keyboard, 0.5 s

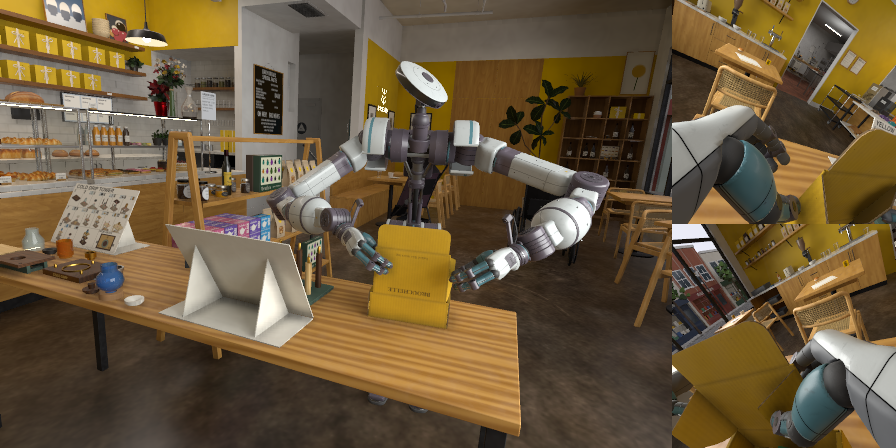R 168 356 1141, 83 50 -26, -30 -1 -95, 25, tips 21 37 152, 30 82 154, 6 83 154. L 354 358 1048, -83 50 25, 29 1 96, 44, tips 21 -26 153, 30 -90 155, 5 -90 155. Base. Camera 530, 1 21 98, 100 -4 0

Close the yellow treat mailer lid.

R> d2 s2 x8 thumb 0 3 -1 index 0 -3 -1 middle 0 -2 -1 L> x1
